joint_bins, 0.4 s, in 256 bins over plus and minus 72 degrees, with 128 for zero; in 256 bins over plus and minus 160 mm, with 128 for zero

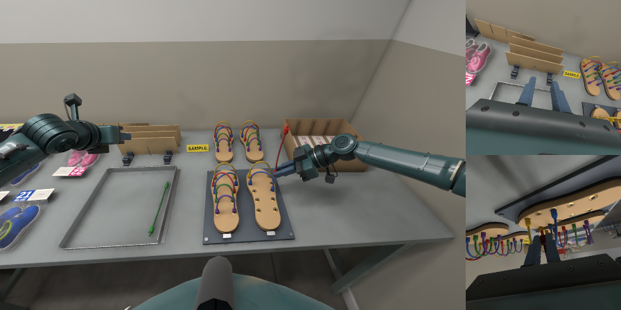R joints 70 57 -90 88 128 -43 -70, 523 -187 96, 21 74 -64, -96 26 -2, 11. L joints 49 60 -46 109 43 -59 -137, 591 306 216, 80 -7 -60, -5 -100 5, 31. Torso joints 444. Base. Camera 113 -6 540, 75 -5 -66, -7 -100 0

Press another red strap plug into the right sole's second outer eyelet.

125 127 129 126 129 130 127 0 128 128 128 128 128 128 128 71 128 128 128 128
